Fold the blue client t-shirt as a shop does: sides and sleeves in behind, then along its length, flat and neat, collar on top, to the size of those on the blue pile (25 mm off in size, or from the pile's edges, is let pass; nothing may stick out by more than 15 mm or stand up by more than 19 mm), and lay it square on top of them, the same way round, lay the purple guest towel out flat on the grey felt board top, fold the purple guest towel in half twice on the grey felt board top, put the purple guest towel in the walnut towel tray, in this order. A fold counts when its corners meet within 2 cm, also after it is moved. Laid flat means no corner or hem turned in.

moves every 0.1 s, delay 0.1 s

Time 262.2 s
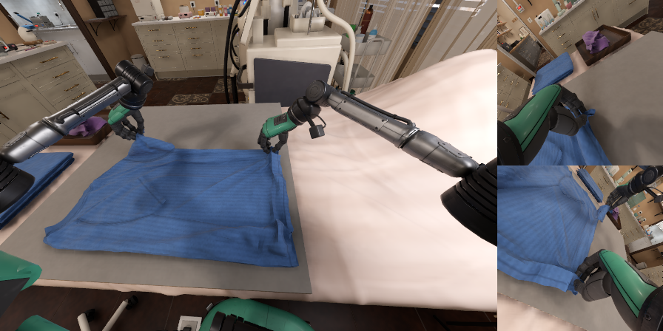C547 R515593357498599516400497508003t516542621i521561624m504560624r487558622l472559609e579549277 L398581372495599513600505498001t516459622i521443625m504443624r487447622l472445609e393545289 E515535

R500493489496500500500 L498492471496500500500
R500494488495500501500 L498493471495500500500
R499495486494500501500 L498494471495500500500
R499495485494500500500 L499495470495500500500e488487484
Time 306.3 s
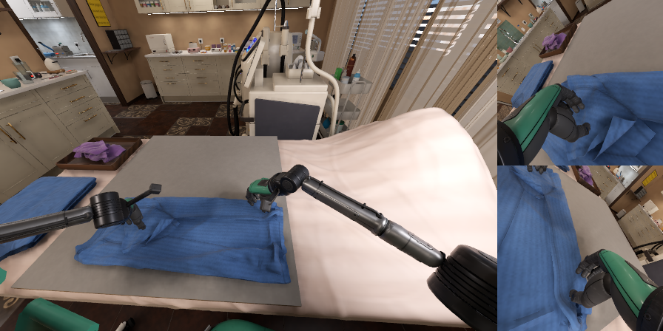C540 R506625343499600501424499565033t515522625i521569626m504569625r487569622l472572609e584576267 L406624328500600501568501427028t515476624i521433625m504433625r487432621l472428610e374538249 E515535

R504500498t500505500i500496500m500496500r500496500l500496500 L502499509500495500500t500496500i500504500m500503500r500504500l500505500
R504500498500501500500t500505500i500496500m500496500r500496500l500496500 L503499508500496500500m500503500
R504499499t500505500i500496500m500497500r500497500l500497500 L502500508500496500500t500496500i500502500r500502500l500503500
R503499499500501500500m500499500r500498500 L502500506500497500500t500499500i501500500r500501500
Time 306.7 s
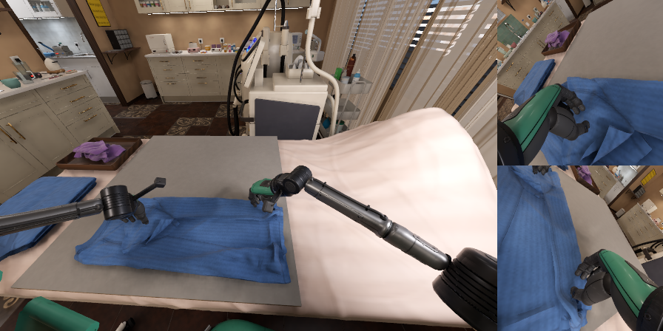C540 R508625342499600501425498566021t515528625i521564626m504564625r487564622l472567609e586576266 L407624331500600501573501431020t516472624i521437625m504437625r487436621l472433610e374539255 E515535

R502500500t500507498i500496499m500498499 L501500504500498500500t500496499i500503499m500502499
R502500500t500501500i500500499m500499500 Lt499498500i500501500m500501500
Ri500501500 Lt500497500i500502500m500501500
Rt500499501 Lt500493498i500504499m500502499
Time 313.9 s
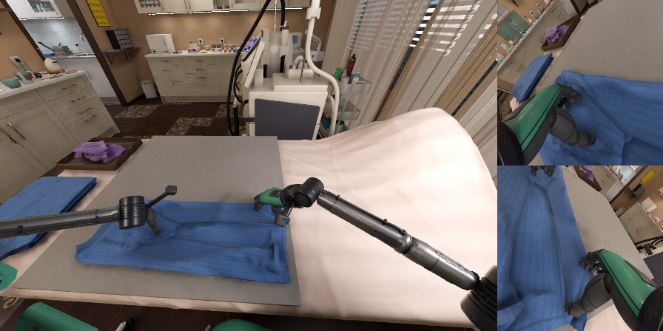C540 R515630336499600502425498566083t515495623i521593625m504593625r487591622l473592608e593578260 L413631328499600501575501434076t515497625i521406625m504406625r487407622l473406607e376540263 E515535

R503502498t500490498i500510499m499513500r500508500l499508497 L503502497t501516498i500493500m500491500r500495500l500496498
R502502498t500503501m499511499 L503502498m500493500r500497500l500498499
R502502498t501504502i500506499m499513499r500508500l500507497 L502502498t500512496i501494499m500492499r500495500l500497499
Ri500501500 L502502498t500509496i500494498m500491499r500495500l500497499
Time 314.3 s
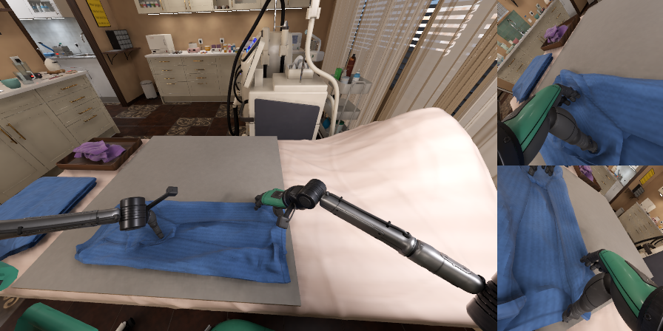C540 R516630336499600502425498566096t515487622i521605624m504605625r487600622l472600605e594578259 L414631328499600501575501434096t515510624i521399625m504399625r487402622l472402605e376540263 E515535

R502501499t501500500i500501500m500509499r500505499l500504498 L502501498l500497499
R502501498t500499500m501505500 L502501498t500507497
Rm501503500r500502500 Lt500504498i501500500
Rm501500500 Lt502502500i500503502m499499501
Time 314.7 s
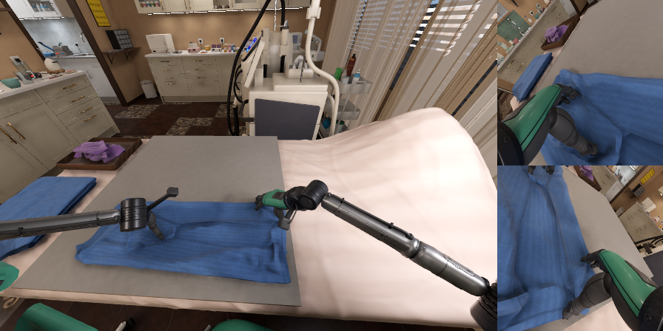C540 R517631335499600502425498566096t515488623i521606624m503613624r487606621l472604602e595578258 L415631327500600501575501434096t515513622i521394623m504393624r487397622l472399604e376540263 E515535

Rm501498500 Lt501500501i500504502m499500501
R500501500499500500500m501497501 L501501500t502498501m499501501
Rm501496501 Lt501498500i500503501m500502500
Rm501495501 Lt501498500i500503501m500503500
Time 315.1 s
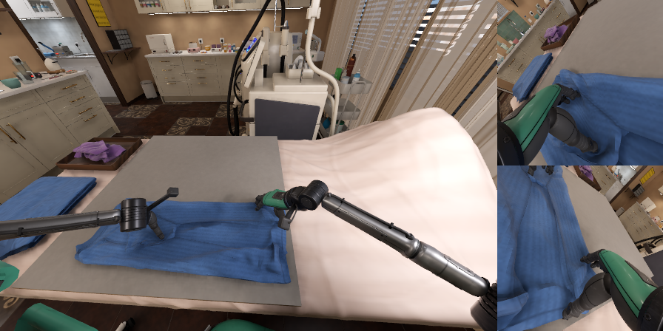C540 R517631335499600502425498566096t515488623i521605624m504613624r487607622l472605602e595578258 L415631327499600501575501434096t516509623i521396625m504393625r487397622l472398604e376540263 E515535

Rm501494501 Lt500498500m500503500
Rm501493501 Lt500498501m500503501
Rm500493501 Lt500497501i501502501m500503501
Ri501502499m500493501 Lt500498500m500504501
hold
Rm500494501 Li500501500m500504500
Rm500495502 Lm500504500
Ri500504499
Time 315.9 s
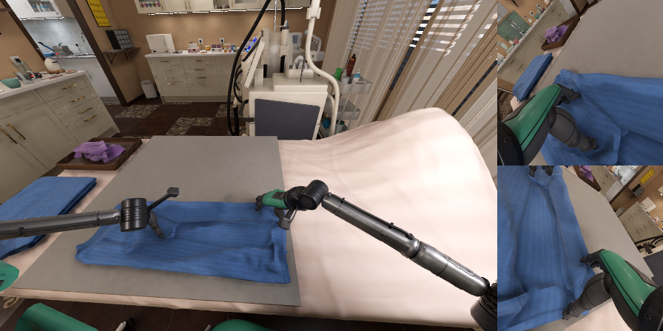C540 R517631335498600502425498566096t515488623i521604625m504606625r487607622l472605602e595578258 L415631327499600501575501434092t516505623i521400626m504397625r487397622l472398604e376540263 E515535

Li500498499m500503500
Li500497499
R501497500i499500500
R501492499 Li500496498
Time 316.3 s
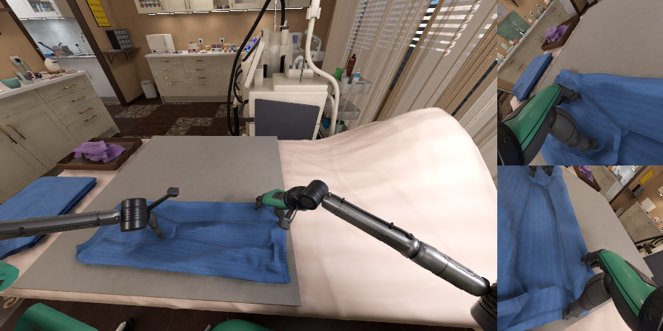C540 R517630335498600502425498566096t515488623i521607624m504606626r487607622l472605602e595578258 L415631327499600501575501434090t516505623i521401626m504399625r487397622l472398604e376540263 E515535

R500486500500499499500
R497482501500497500500i500499500m500500499 Li500496498m500501501
R489484502500492500500m500503499 Li501495498
R478489503499488500500m500504499 Li501495497
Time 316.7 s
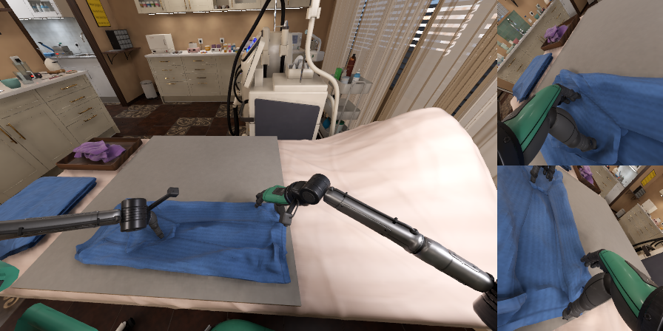C540 R516625335499600501423498564096t515488623i521606624m504603626r487607622l472605602e595576259 L415631327499600501575501434091t516505623i521400626m504398625r487397622l472398604e376540263 E515535

R469493504499487499500 Li501494497
R465494505500488499500 Li501493497
R463496505500488500500 Li500493496
R463496504500489500500 Li500492496m500501500
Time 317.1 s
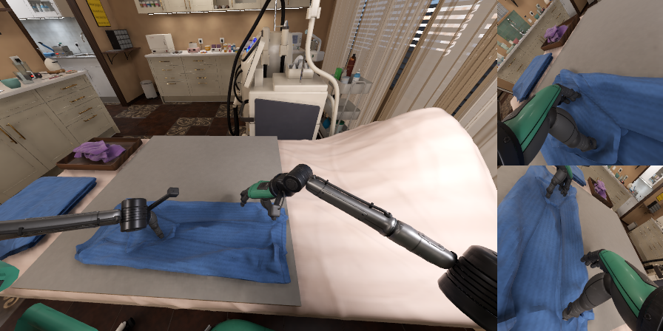C540 R503622336500600501413499549096t515488623i521606624m504606625r487607622l472605602e587575266 L415631327499600501575501434092t516505623i521398625m504398625r487397622l472398604e376540263 E515535

R463497503500489500500 Li500493496
R463497503501488500500t500502501i500498501m500498500r500498500l500498501e470494516 Li501493496
R463499503501488500500t500501500i500499501m500499500r500499500l500499500e468493515
R464501502500489500500t500502501i500498501m500498500r500498500l500499501 Li500499499
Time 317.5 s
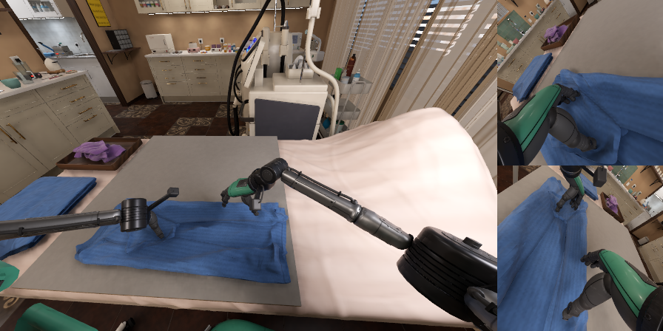C540 R488621338500600501406500533096t515488623i521605624m504605625r487606622l472603603e574574274 L415631327499600501575501434094t516505623i521394624m504398625r487397622l472398604e376540263 E515535

R464503501500489500500t500501500i500499500m501500500r500500499 Li500503501
R464506500500488500500m500499500e465490510 Li500504501
R467507499500489501500e468486510 Lm500500501
R472508500501490500500e471487508
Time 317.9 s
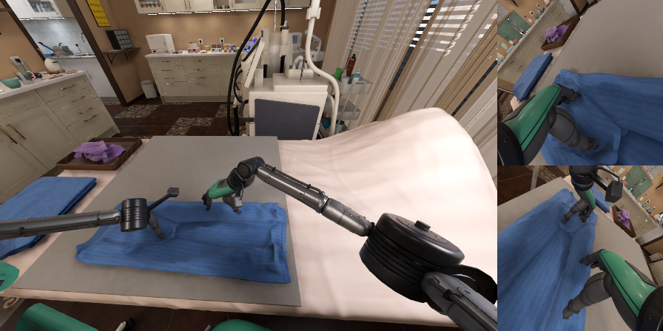C540 R473623338500600500401500517096t515489623i520601626m504604625r487605621l472603603e560571279 L415631327499600501575501434091t516505623i521399626m504398625r487397622l472398604e376540263 E515535

R479507500501492500500r500500501e475492504 Lt500499500i500498499
R485506499500495500500
R492503499500497501500 Li500497499
Rr500499500
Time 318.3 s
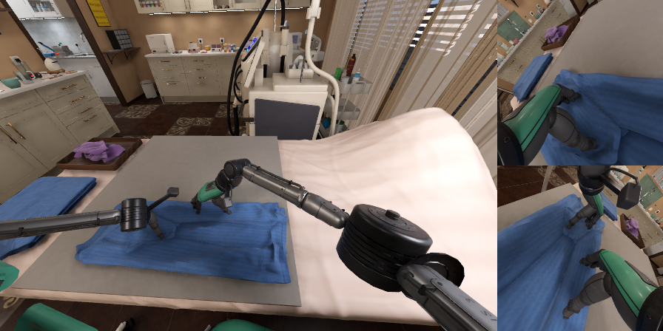C540 R464625337500600500400500507096t515489623i520600626m504604625r487606622l472603603e549567281 L415631327499600501575501434090t516505623i521400626m504398626r487397622l472398604e376540263 E515535

Li500496499
Li500496498m500499499
hold
R499500500 Lt501500501
Li500497498
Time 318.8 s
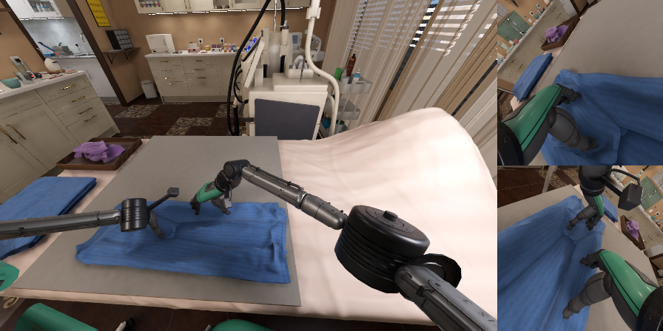C540 R464625337499600501400499506096t515489623i520600626m504604625r487605622l472603603e548567281 L415631327499600501575501434091t516504623i521399626m504398625r487397622l472398604e376540263 E515535

Lt501500500i500496497
R500503500 Li500494497
R500506500e498498500 Lm500500501
R500505501e498498501 Li500498500
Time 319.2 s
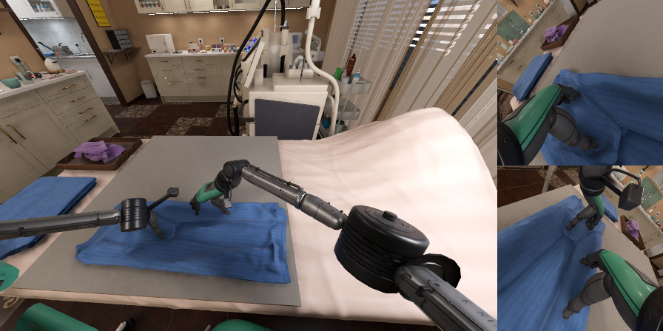C540 R464626337499600501400499506096t515489623i520600626m504604625r487605622l472603603e548567281 L415631327500600501575501434093t516504624i521396624m504397625r487397622l472398604e376540263 E515535

R500502501 Li500503502
Li500504502
hold
Li500502501
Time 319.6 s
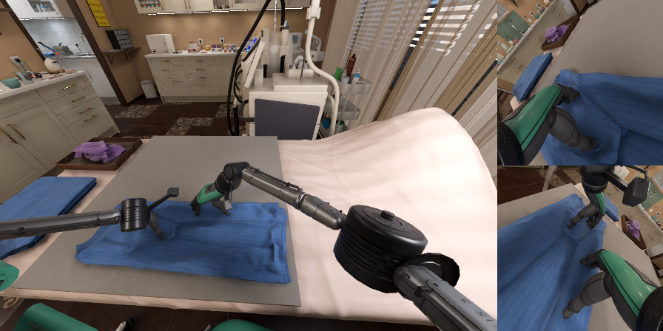C540 R464627337499600501400499506096t515489623i520600626m504604625r487605622l472603603e547567281 L415631327499600501575501434093t516505624i521396625m504398625r487397622l472398604e376540263 E515535

Li500502501
R500501500
R500505500
R500508500
R500506500 Li500502500
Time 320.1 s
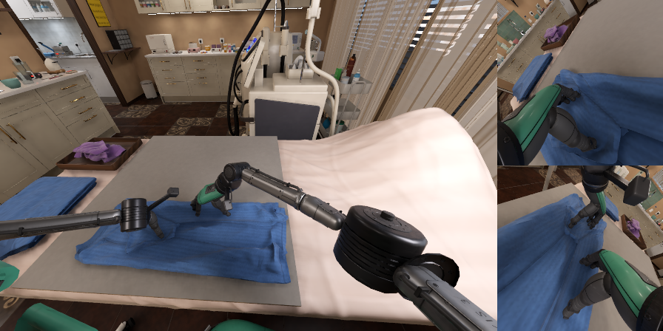C540 R464628338499600501400499506096t515489623i520600626m504604625r487605622l472603603e547567280 L415631327499600501575501434092t516505623i521397625m504398625r487397622l472398604e376540263 E515535

hold
hold
hold
Li501501501
R500501500
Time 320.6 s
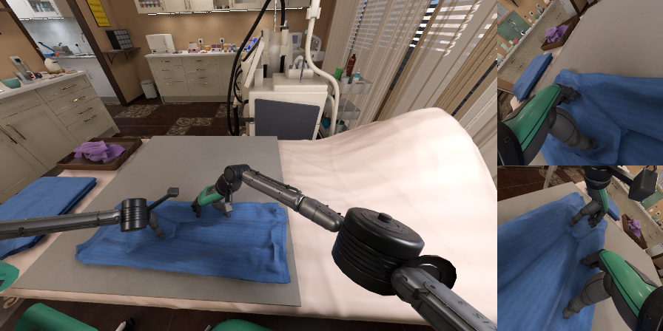C540 R464630337499600501400499506096t515489623i520600626m504604625r487605622l472603603e547568280 L415631327499600501575501434091t516505624i521398625m504398625r487397622l472398604e376540263 E515535

R500502500
R500503500
Li500499500
Ri501506498m500501500
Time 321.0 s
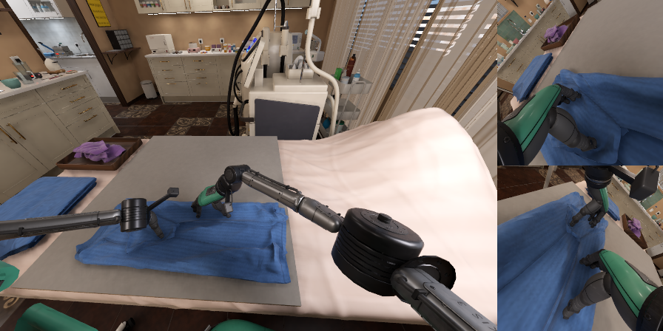C540 R464630338499600501400499506096t515489623i520600626m504604625r487605622l472603603e546568280 L415631327499600501575501434091t516505624i521399626m504398625r487397622l472398604e376540263 E515535

hold
R500501501500500499500i501507498
hold
R499501500
Ri500501500
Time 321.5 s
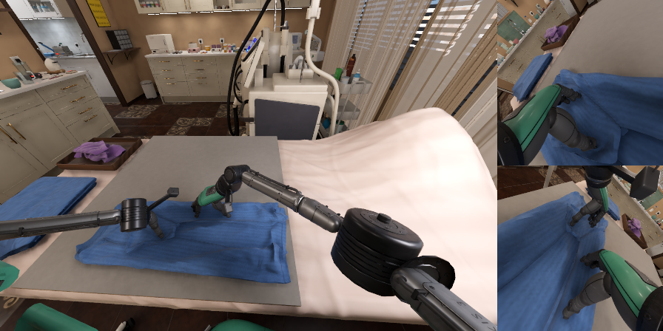C540 R464630338499600501400499506096t515489623i521606624m504605625r487605622l472603603e546568280 L415631327499600501575501434091t517504624i521399626m504398625r487397622l472398604e376540263 E515535

Ri500498501 Li500498499
R500503500t500501500
R500504500i500498501
Rt500500499
Rt500499499 Li500496498m500500499
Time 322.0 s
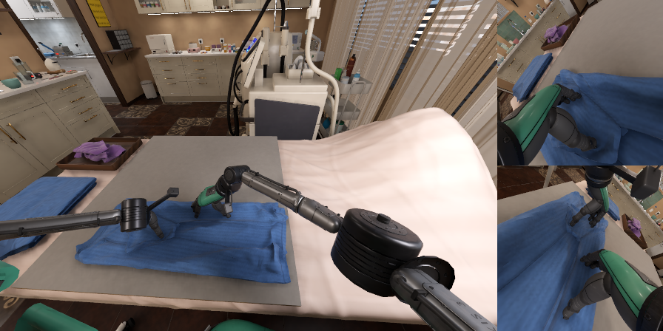C540 R464631338499600501400499506096t515489623i521606624m504604625r487605622l472603603e546568280 L415631327499600501575501434091t517504624i521400626m504398625r487397622l472398604e376540263 E515535

Rt499497498
Rm501502501
Ri499499500 Li501495498
Rt500500501 Lm500500501
Rt501502502 Li501495498
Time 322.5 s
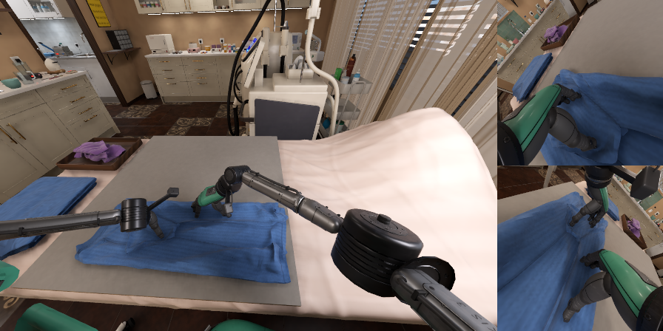C540 R464630338499600501400498506096t514486621i521603625m504604625r487605622l472603603e546568280 L415631327500600501575501434091t517504624i521399626m504397624r487397622l472398604e376540263 E515535

Ri500502499 Li500495498
Rt501502502i500503499m500503500 Li500495497
Rt500502501i501504499 Li500494497
Rt500502501i501504499 Li501493496
R500503502t500502501i501504499 L498502503i501493496
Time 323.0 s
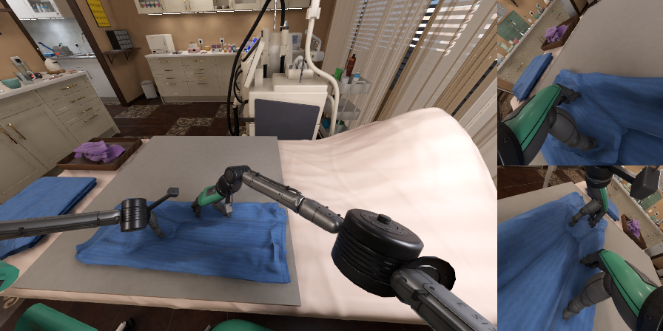C540 R464630338498600501400498506096t515488623i521602625m504604626r487605622l472603603e546568280 L415631327500600501575501434092t517504624i521398625m504397625r487397622l472398604e376540263 E515535

R499503504 L497501506i501493496
R499503506t500502501 L497501508i500493496
R499503507t500502500e490493502 L497502508499500499500
R499502507e491492502 L497501509i500501500
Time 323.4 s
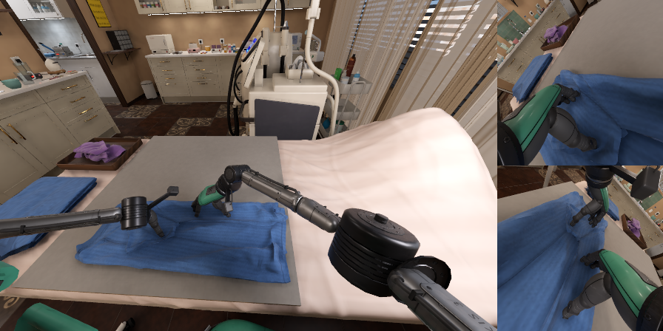C540 R464630339499600501400499506096t516489623i521605624m505605625r487605622l472603603e544568280 L414631328499600501575501434093t516505623i521394624m504399625r487397622l472398604e376540264 E515535

R500502507m498501500e491493502 L497501509i500504501
R500502507i499501500 L497502509i500503501m501497500
R500502507m497500500 L497501508m501496500
R499502507t499500501i499500500m498499500 L497501508
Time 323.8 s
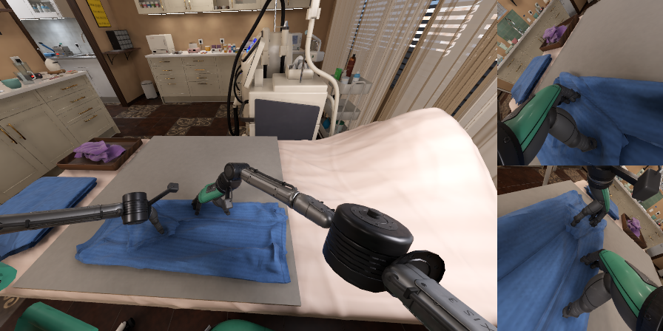C540 R463631341499600501400499506096t516490623i521605624m505607625r487605622l472603603e541565281 L413631331500600500575500434090t517505623i521399626m504400625r487397622l472398604e377540265 E515535

R499501507 L497502508499501499500m501496500
Rt498500500i500499500m498499500 Lm501496500
Rm498499500r500501500 Li501497499
Ri500499500m499498500 Li501496498
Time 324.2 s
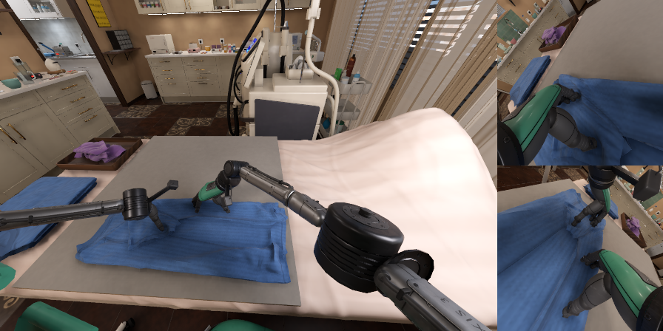C540 R463630343499600501400499506096t516490624i521605624m504606625r487605622l472603603e538564281 L413631333500600500575500433090t517505624i521400626m504399625r487397622l472398604e377540266 E515535

Lt499502501
Rt499500500i500499501 Lt498503501i501496498m500496500
Lt498503500i501495497
Lt499502499i501495497
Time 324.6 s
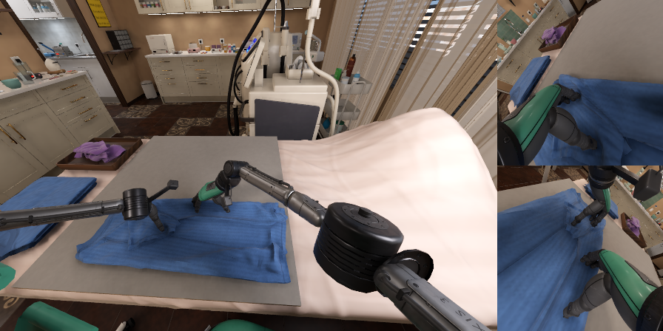C540 R463630343499600501400499506096t515490623i521605624m503606625r488605622l472603603e538564281 L413631333500600500575500433093t516507624i521400626m504398626r487397622l472398604e377540266 E515535

Rm500498501 Lt499502499i501494497m500496499
Rt500499499i501499500 Lt499503499i501493496
Li501492496
R501502501m500497500r500500499
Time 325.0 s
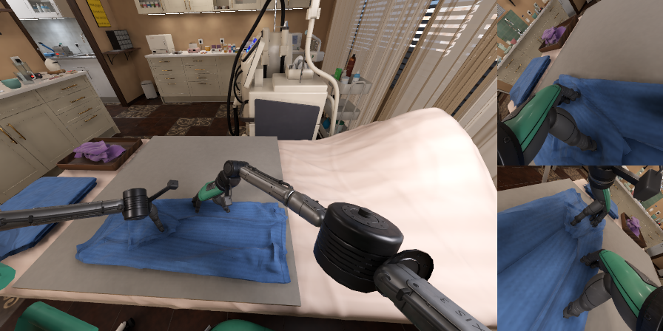C540 R463630343499600501400499506096t515490623i521604625m503605625r488605622l472603603e538564280 L413631334500600500575500433096t515508624i521396625m504397625r487397622l472398604e377540266 E515535

Rt500501500 Li500498500
Lt500501499i499504503
Rt500501500 Li499506503
Ri499498500m500497501r500500501 Lt501500499
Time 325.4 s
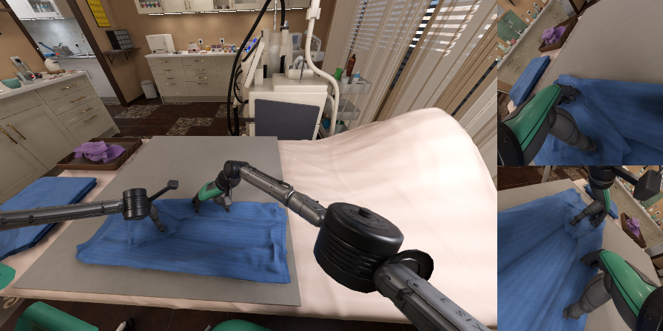C540 R463631343499600501400499506096t515490623i522604624m504605625r488605621l472603603e538564280 L413631333500600500575500433096t514509624i522392623m504397625r487397622l472398604e377540266 E515535

Rt500501500i499497501 Lt501498500i500504501m500497500
Rt500503501i499496501 Lt501496501i500503501
Rt501504501i500495502 Lt500499502
Ri500494502 Li500502501
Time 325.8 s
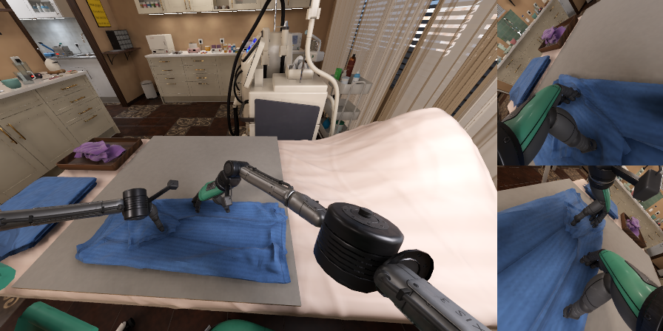C540 R463630343499600501400499506096t515491623i521602625m504605625r488605622l472603603e538564280 L413631334500600500575500433094t515506623i521397625m504397625r487397622l472398604e377540266 E515535

Ri500494502 Lt500502500
Rt500501500i500494501
Lt500503499
Ri500496500
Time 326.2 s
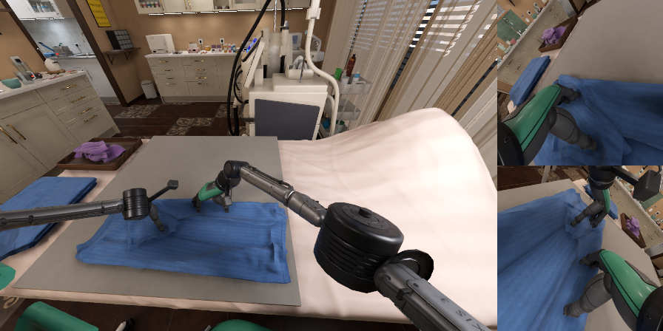C540 R463630343499600501400499506093t516493623i521599626m504604625r488605622l472603603e538564280 L413631334500600500575500433095t515508624i521398626m504397625r487397622l472398604e377540266 E515535

Lm501498500
Lm501498501
Ri500496501
Ri500495501
Lt499500499m500498500
Ri500495501
Ri500494501 Lt499499500
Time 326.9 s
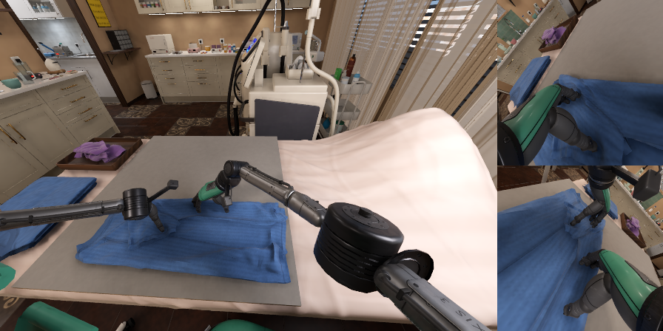C540 R463630343499600501400499506092t516493623i521597626m504604625r488605622l472603603e538564280 L413631334500600500575500433096t515509624i521399626m504397626r487397622l472398604e377540266 E515535

Rm500498500 Lt500500501
Ri500494501 Li500500499
hold
R501502502m500499500 L499502502
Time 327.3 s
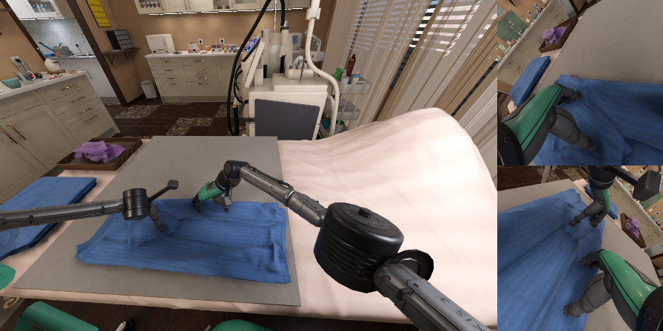C540 R463630343499600501400499506091t516493623i521595626m504604625r488605622l472603603e538564280 L413631334500600500575500433096t515509624i521399626m504397626r487397622l472398604e377540266 E515535

R501502504501501499500 L498502505i500497498m500498499
R501502505503501499500i499495501 L498502507i500496498
R501502505503501499500m500500501 L498502509t501499500i500494497
R501502506503501499500 L497502509i500493497
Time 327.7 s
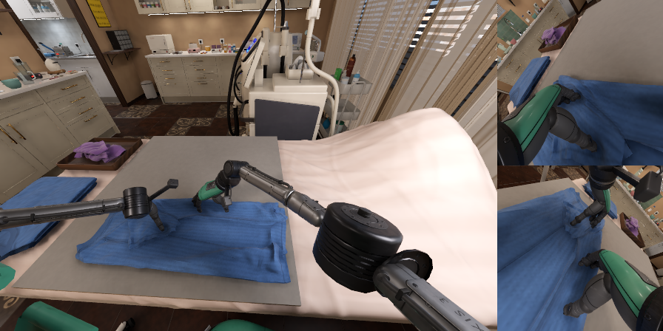C540 R463630344499600503400499507089t516494623i521593627m504603625r488605622l472603603e538564281 L412631335500600500575500433094t515509624i520402626m504398625r487397622l472398604e377540267 E515535

R501503506503501499500m500501500 L497502509i501491496
R500503506503501499500i499499500 L497501509i501491496m501498500
R500503505503501499500 L497501509i501491495
R500503505503501499500i499500500m499501500 L497502509i501492496
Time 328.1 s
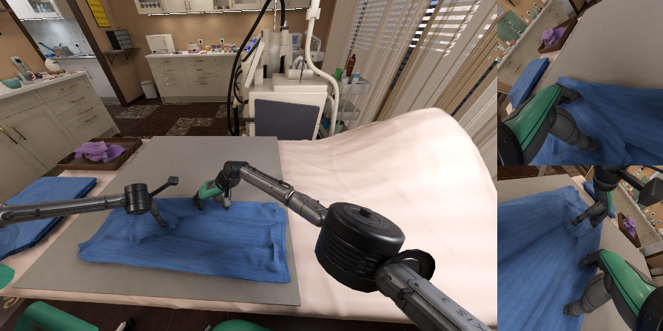C540 R463630346499600507400499508089t516494623i521592627m504604626r488605622l472603603e538564281 L411631338500600500575499433096t515509624i520397625m504398625r487397622l472398604e378540268 E515535

R501503506503501499500 L497502508i501495497
R501503506503502499500i499501500m499501500 L498502508i500503502
R500503506503502499500m500501500 L497501509i500507504m501497501
Lt500499500
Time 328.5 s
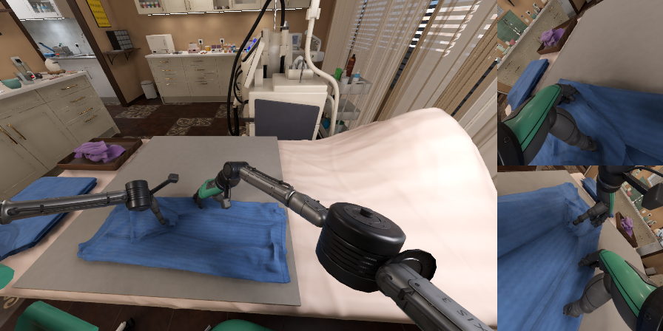C540 R463630348499599511400498509090t516494623i521593627m504604626r488605622l472603603e539564281 L411631341500600499575499433096t515509624i521391622m504398625r487397622l472398604e378541270 E515535

Ri499501500 L498502504
R501502502501500499500m500501499 Lt500499500i500502501
Rt499500500 Lt500498500
Ri499502499m500500499 Lt500496501i500502501m500497500
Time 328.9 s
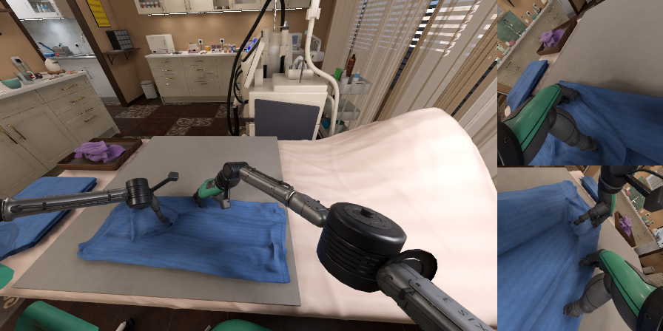C540 R463630348499599512400498509090t516494623i521593627m504605625r488605622l472603603e539564281 L410631342500600500575500433096t515508624i521397625m504398626r487397622l472398604e378541270 E515535

Ri499502499m500499500
Ri499502499 Lt500498500
Ri499502500 Lm500497499
Ri499501500 Lt500499500
Li499501500
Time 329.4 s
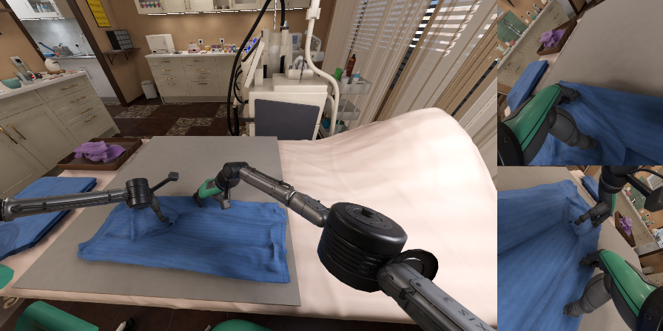C540 R463630349500599513400498509091t516494623i520595627m504605625r488605622l472603603e539564281 L410631342500600500575500433093t515505624i521398625m504398625r487397622l472398604e378541270 E515535

hold
Ri500501500 Lm501497500
hold
Lm501498500
hold
Lm500499500
Ri500501500
Li501501500
Lm500500501
Ri500502499
Li500501501
Lt501499500
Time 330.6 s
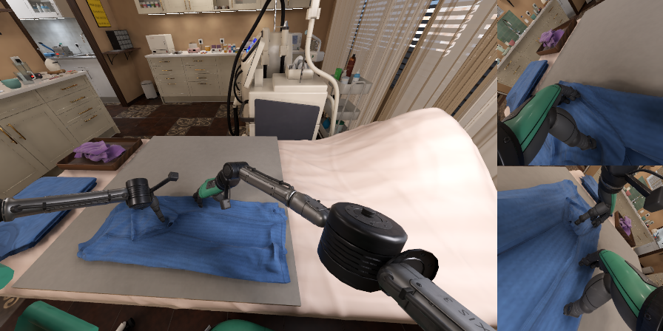C540 R463630349500599513400498509091t516494623i521595627m504604625r488605622l472603603e539564281 L410631342500600500574499433093t515505624i521398625m504397626r487397622l472398604e378541270 E515535

R500502501 Lm500501500
Ri500500501
hold
hold
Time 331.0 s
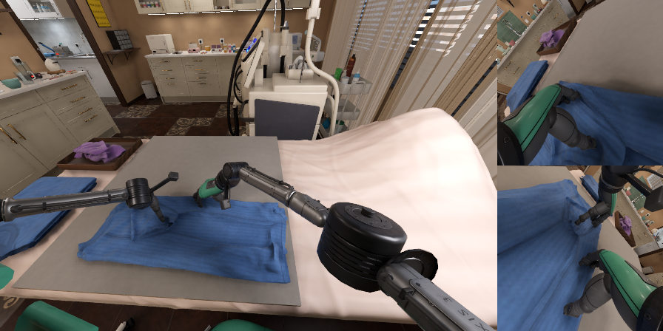C540 R463630349500599513400499510091t516494623i521595627m504604625r488605622l472603603e539564281 L410631342500600500574500433092t516505624i521399626m504397626r487397622l472398604e378541270 E515535

Ri500502499
Ri500503499 Lm499501500
Ri500504498 Lt500499500i500499500
Ri500504499
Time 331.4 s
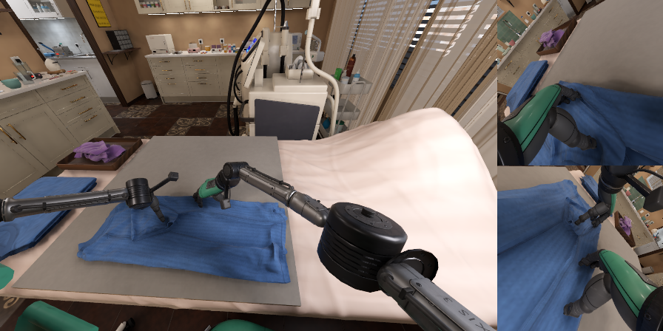C540 R463630349500599513400498509091t515494623i521595627m504604625r488605622l472603603e539564281 L410631342500600500574500433092t516505624i521399626m504397625r487397622l472398604e378541270 E515535

Lm500501500
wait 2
Ri499501500 Lt499500500
L500499500i500498499m500502500
L500495500
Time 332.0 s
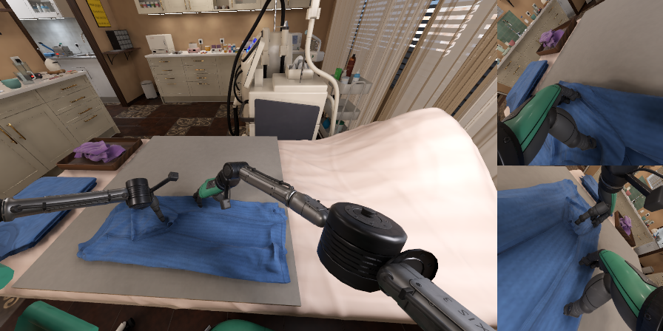C540 R463630349500599513400499510092t515494623i521596627m504604625r488605622l472603603e539564281 L410631342500600500574499433092t516505624i521399626m504397625r487397622l472398604e378541270 E515535

L500489500
L499483500500499500500t500503500m500500501
L497482494500496500500i500497499m500499500
Rt501500500 L494487486500491500500t500503500
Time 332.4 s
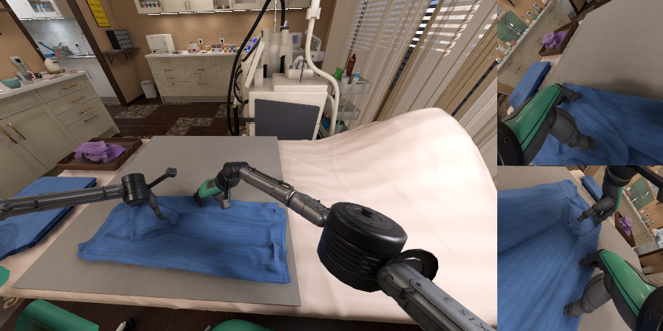C540 R463630349500599513400498509091t515494623i521596627m504604625r488605622l472603603e539564281 L410626342500600500575499434092t515507624i521401626m504398626r487397622l472398604e378540268 E515535

L490492479500488500500
L487495475500489500500e495500479
L486496473500490500500e495500475
Rt499500500i500502499 L487496472500491500500e496500474
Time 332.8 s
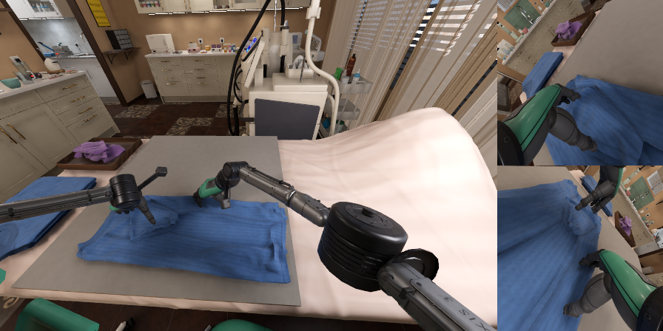C540 R463630348500599513400498509092t516494623i520596627m504604625r488605622l472603603e540564281 L405622332501600500584499446094t515509624i521401626m504398625r487397622l472398604e376539261 E515535

L487497473500490500500e496499477
L487499472499489500500e497500478
Ri500501500 L488501472499488501500t500501500i500496499m500499500r500499500l500499500e498501481
Ri500500501 L489504473500487501500
